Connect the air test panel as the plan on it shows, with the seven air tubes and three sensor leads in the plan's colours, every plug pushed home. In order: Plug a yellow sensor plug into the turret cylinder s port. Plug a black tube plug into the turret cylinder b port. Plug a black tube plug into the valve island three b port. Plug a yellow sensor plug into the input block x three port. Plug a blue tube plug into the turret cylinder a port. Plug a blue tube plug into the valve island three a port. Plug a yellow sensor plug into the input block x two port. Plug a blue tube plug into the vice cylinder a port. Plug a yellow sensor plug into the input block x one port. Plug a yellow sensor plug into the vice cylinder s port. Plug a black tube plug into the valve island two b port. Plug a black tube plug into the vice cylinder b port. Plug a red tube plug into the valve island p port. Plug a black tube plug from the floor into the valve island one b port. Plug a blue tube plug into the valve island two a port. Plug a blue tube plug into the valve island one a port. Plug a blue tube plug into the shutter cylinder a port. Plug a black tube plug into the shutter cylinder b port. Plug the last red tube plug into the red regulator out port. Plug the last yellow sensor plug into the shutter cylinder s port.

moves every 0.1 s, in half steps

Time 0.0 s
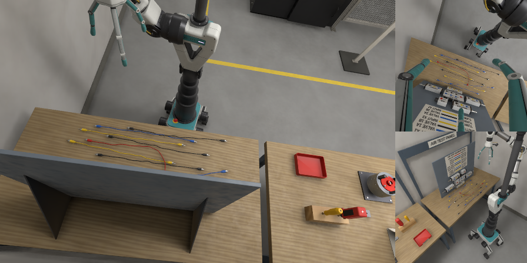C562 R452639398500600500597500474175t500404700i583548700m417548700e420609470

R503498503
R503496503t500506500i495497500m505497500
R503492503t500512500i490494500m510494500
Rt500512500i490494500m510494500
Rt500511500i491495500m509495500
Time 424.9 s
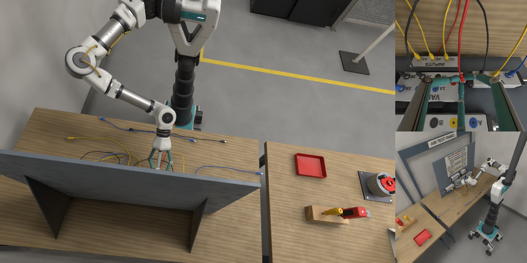C562 R486752313493568427583464458012t500491699i512506699m487508699e414666396

hold
hold
hold
hold
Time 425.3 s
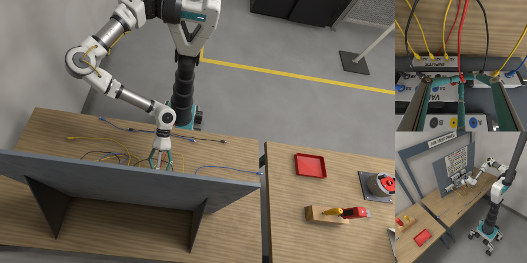C562 R486752313493568427583464458012t500491699i512506699m487508699e414666396

hold
hold
hold
hold
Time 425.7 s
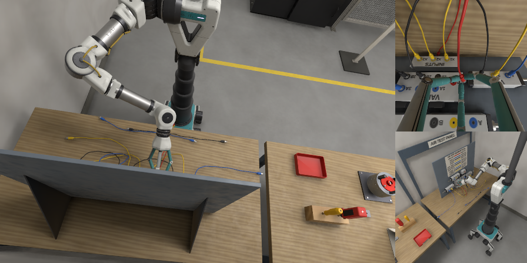C562 R486752313493568427583464458012t500491699i512505699m487508699e414666396

hold
hold
hold
hold
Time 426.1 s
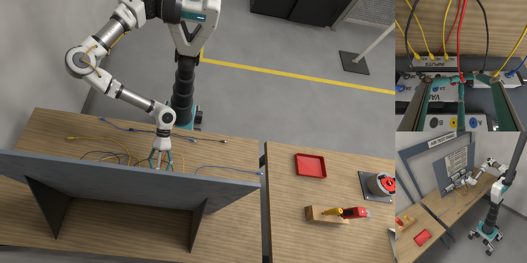C562 R486752313493568427583464458012t500491699i512505699m487508699e414666396

hold
hold
hold
hold
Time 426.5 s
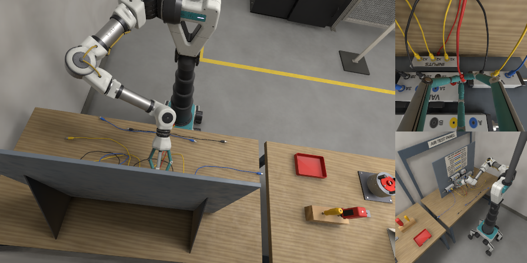C562 R486752313493568427583464458012t500492699i512505699m487508699e414666396

hold
hold
hold
hold
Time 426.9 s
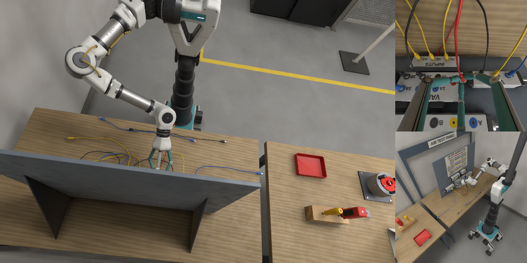C562 R486752313493568427583464458012t500492699i513505699m487508699e414666396

hold
hold
hold
hold
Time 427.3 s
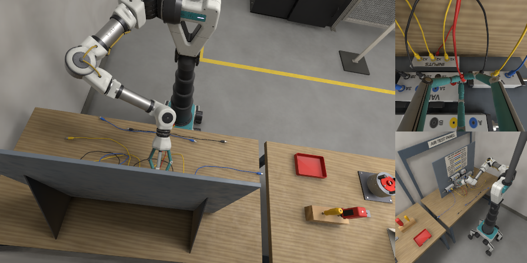C562 R486752313493568427583464458011t500492699i513505699m487508699e414666396

hold
hold
hold
hold
hold
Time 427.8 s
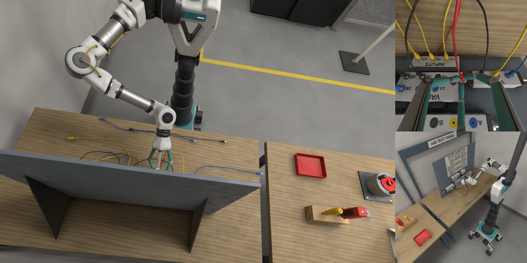C562 R486752313493568427583464458011t500492699i513505699m487508699e414666396

hold
hold
hold
hold
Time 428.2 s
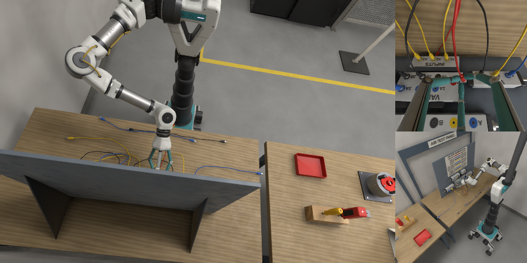C562 R486752313493568427583464458011t500492699i513505699m487508699e414666396

hold
hold
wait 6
R503486518500504500500
R504470534500508500500
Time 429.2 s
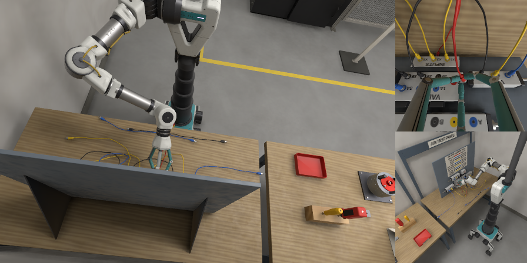C562 R486751315492568427583464457011t500492699i513505699m487508699e413666396

R504446557498512501500
R504426572498518501500e488470503
R502408580498520501500e496458499
R502396579500522500500
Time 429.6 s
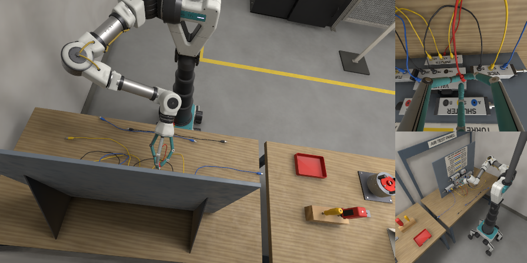C562 R486738326486568428578463450011t500492699i513505699m487508699e412662396

R499386571500522500500
R499380563501524502500
R498376552501522502500
R498372544499522502500e513430494
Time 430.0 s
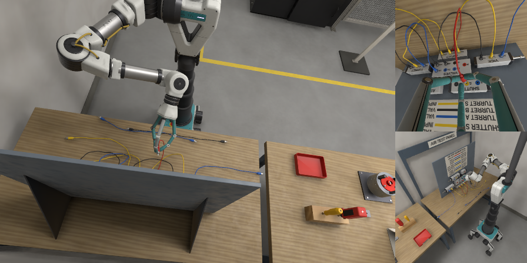C562 R485718337477568430571463440011t500492699i513505699m487508699e413654395

R498370538499520502500e510424497
R501368533499518502500e519402501
R508370529497514503500e524372510
R512368526497512503500e530340525
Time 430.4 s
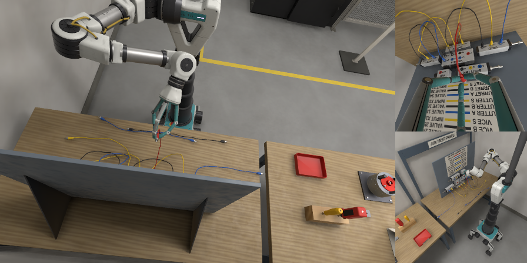C562 R484696342470566431565462434011t500492699i513505699m487508699e416637395

R517368522495510504500e533336536
R520366519495506504500e533344549
R527368513495504504500e528374548
R532370510495500504500e529388552
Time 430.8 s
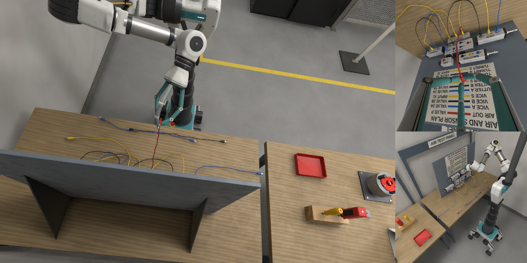C562 R487673345466563430564461433012t500492699i513505699m487508699e422610402

R547376503495496504500e537400550
R562384499493494504500e544416539
R582400495493490504500e555440520
R600420492494486502500e563462503
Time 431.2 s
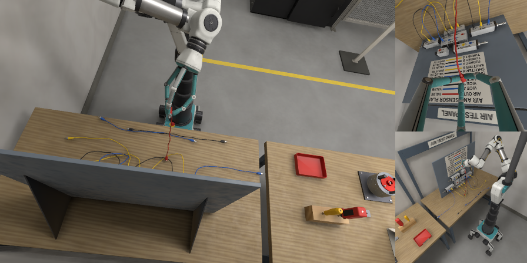C562 R498654344468560427567460438012t500492699i514505699m487508699e431595409

R615446486496482501500e571478488
R624468483498480501500e577490480
R629484484498480501500e582498475
R631494484498480501500e582504475
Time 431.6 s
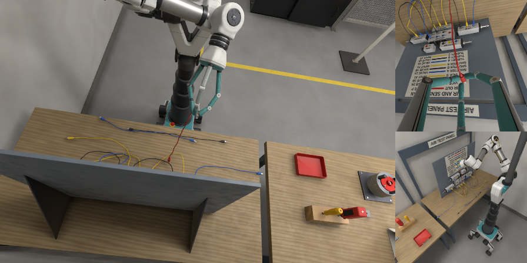C562 R519649341475559423574460446013t500492699i515506699m487508699e445592406

R631498484498478501500e583508476
R630500482499478498500e581512479
R630500482499478498500e580514481
R630500482498478499500
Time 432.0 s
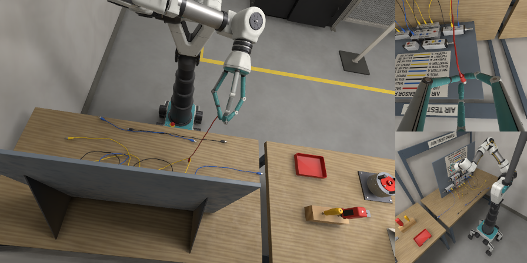C562 R542649337485559421580460455013t500492699i515506699m487508699e461593402

R630500482498478501500
R630500482498478501500e579536478
R628500482500478500500e580536481
R626500483499478498500e578532488
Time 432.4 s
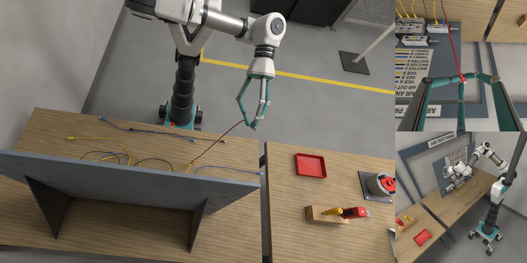C562 R565649333495559419585460465013t500492699i515506699m487508699e476598399

R614500484499480498500
R596498487498484499500
R570498490498488501500
R548498495498492501500
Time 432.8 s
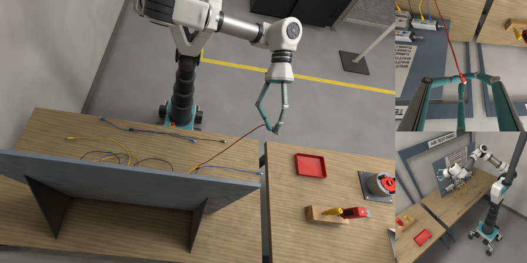C562 R581649330502559419588460473014t500492699i515506699m487508699e487602399

R527500499
R513498501499496498500
hold
hold
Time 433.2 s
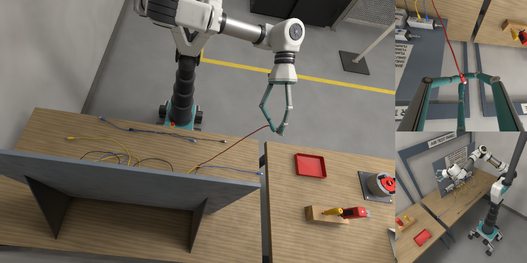C562 R583649330504559419588459475014t500492699i515506699m487508699e489603399

hold
R501498504
hold
hold
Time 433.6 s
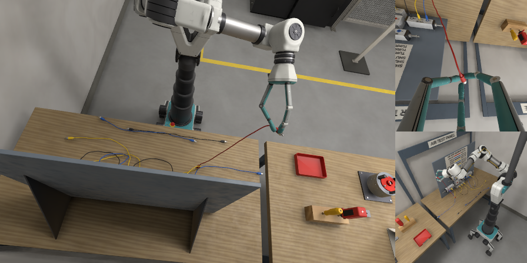C562 R583650330504559419588459475014t500492699i515506699m487508699e489603398

hold
hold
hold
R499498504
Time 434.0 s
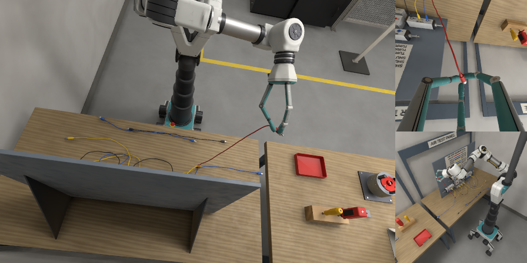C562 R583650330504559419588459475014t500492699i515506699m487508699e489603398

hold
hold
hold
hold
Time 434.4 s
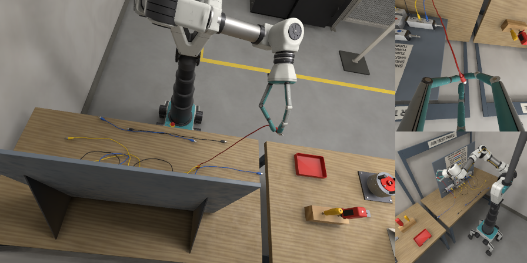C562 R583650330504559419588459475014t500492699i515506699m487508699e489603398

hold
hold
R482498501500504500500
R462498498500508500500
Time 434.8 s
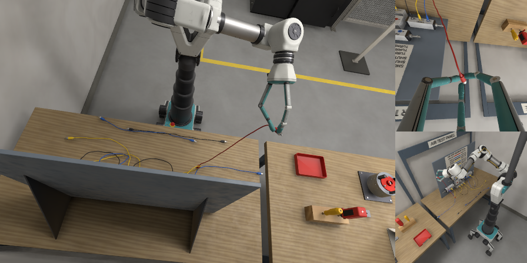C562 R582650330503559419588459474014t500492699i515506699m487508699e488603398

R436496495500510500500
R419494494500512500500e445486495
R411496494500514500500e437484497
R407494495500514500500e437486499
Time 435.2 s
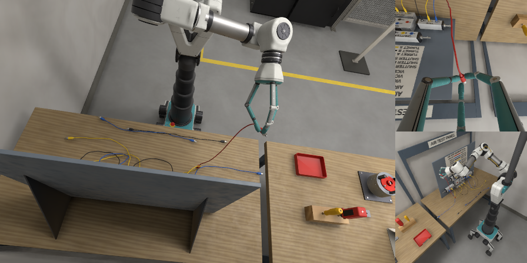C562 R570649329499558419586459469013t500492699i515506699m487508699e480600398

R408496497501514502500e437490499
R409496495501514502500e437492499
R409496495501514502500e438494501
R409496495500516500500e438494503
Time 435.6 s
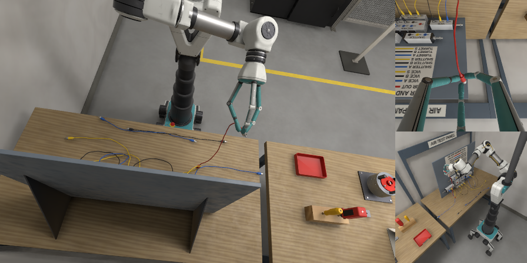C562 R551649327491558419583459461013t500492699i515506699m487508699e468599398

R409496495500516500500e438496503
R411496494500516500500e439496505
R410494492500514500500e440498507
R410496492501514502500e438498509
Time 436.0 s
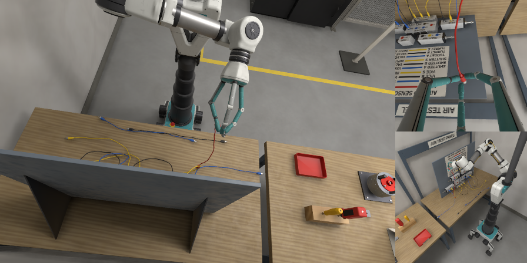C562 R535648326484558420579459454013t500492699i515506699m487508699e457598399

R411496494501514502500
R411496494501516502500
R413494494500516500500
R413494494500514500500
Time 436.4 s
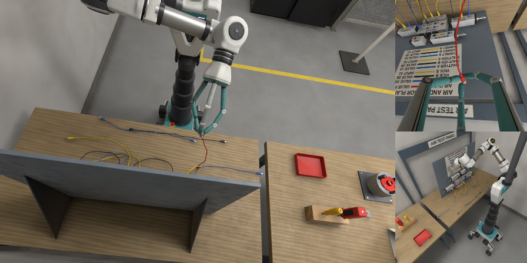C562 R518648324477558422575459448013t500492699i515506699m487508699e447598400

R413494494500514500500e438502516
R411496494501514502500e441502519
R413496494501514502500e445502518
R421496493500514500500e447506517
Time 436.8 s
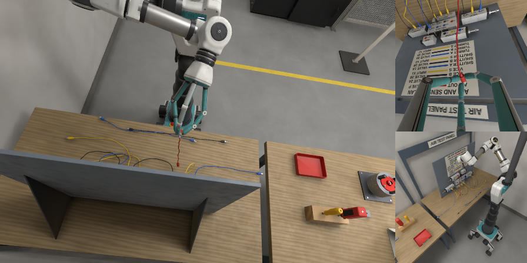C562 R502647323471558424570459442014t500492699i515506699m487508699e437598403

R439496497500512500500
R458496499
R479496500
hold
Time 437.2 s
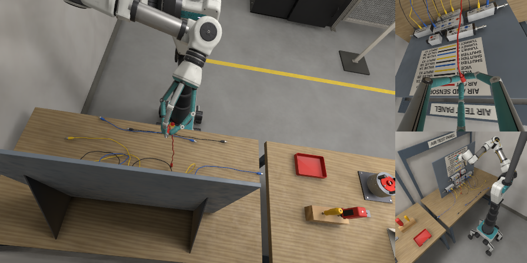C562 R494647323468559426568459439013t500492699i515506699m487508699e431599405

hold
R502498501
hold
hold
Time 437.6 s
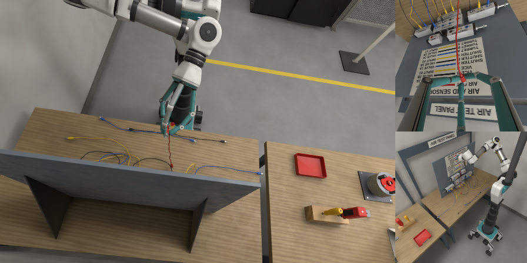C562 R494647322468559426568459439013t500492699i515506699m487508699e431599405

hold
hold
hold
R505498503
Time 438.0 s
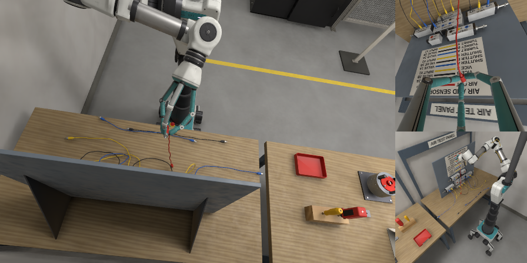C562 R494647322468559426568459439013t500492699i515506699m487508699e431599405

hold
hold
hold
hold
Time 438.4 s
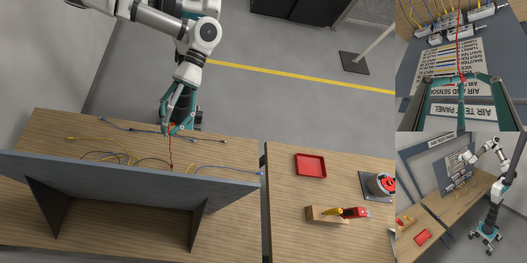C562 R494647322468559426568459439013t500492699i515506699m487508699e431599405

hold
hold
hold
hold
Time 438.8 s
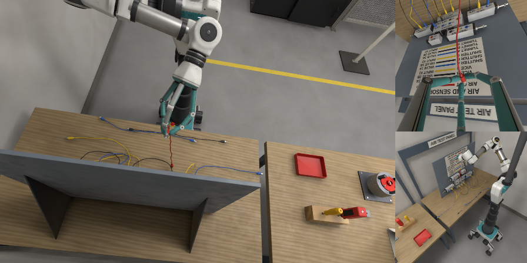C562 R494647322468559426568459439013t500492699i515506699m487508699e431599405

hold
hold
hold
hold
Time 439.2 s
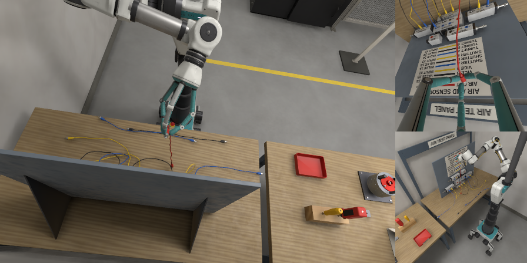C562 R494647322468559426568459439013t500492699i515506699m487508699e431599405

hold
hold
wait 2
R510494520500498500500
R520488542500494500500
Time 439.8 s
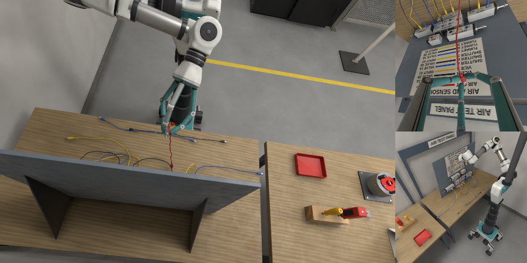C562 R495647324468559425568459439013t500492699i515506699m487508699e431599405

R537482571500488500500
R553478591500484500500e500474521
R575478595500482500500e519468517
R595480585500482500500e540468509
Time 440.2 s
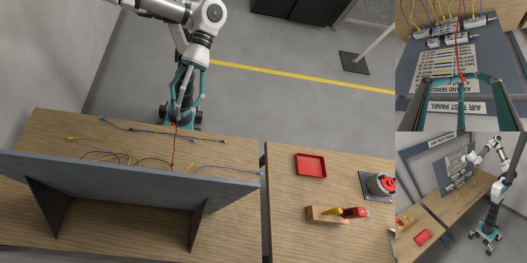C562 R502644336475558423573459445014t500492699i515506699m487508699e432595408

R612486564500482500500e563474497
R624490542502484501500e580480488
R630492519502486499500e592488480
R634494503500486500500e598496478
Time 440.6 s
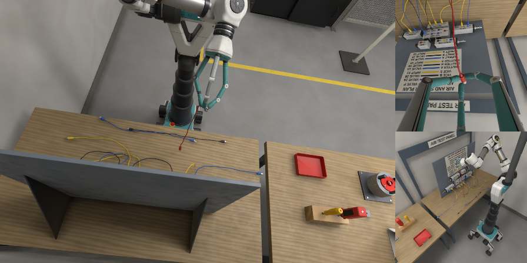C562 R526642344483559421578459453014t500492699i515506699m487508699e445590407

R635496493500488500500e600502480
R632498489500488500500e603506483
R632498489500488500500e602508486
R632498489500488500500e601512490
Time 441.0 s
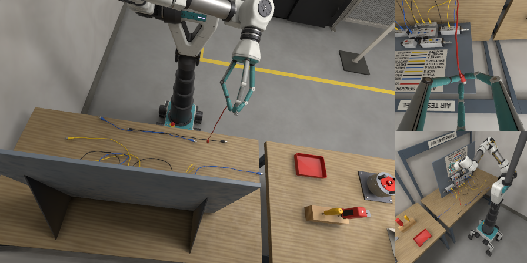C562 R549642342488559420581460458014t500492699i515506699m487508699e464591404

R634500489499488498500e604516493
R630502490
R617512494499500498500
R591526499502510499500
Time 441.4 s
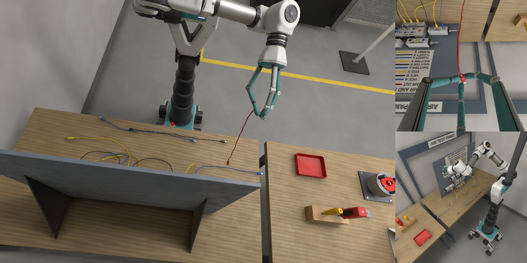C562 R570643340490560420582460460013t500492699i515506699m487508699e483594403

R531540508504524499500
R471548515504536499500
R424558519504540499500e496508493
R404568521504540499500e480508487
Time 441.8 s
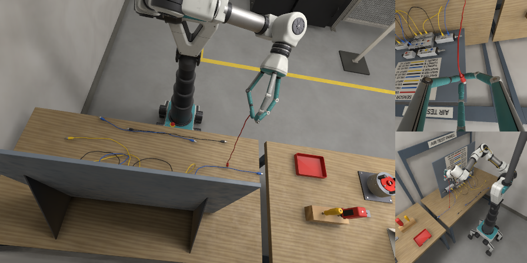C562 R565653342475562425572461443014t500492699i515506699m487508699e492597403

R402578522505536496500e472514481
R405586523505534496500e471516479
R410592521506532498500e477500494
R414594520506530498500e482498495
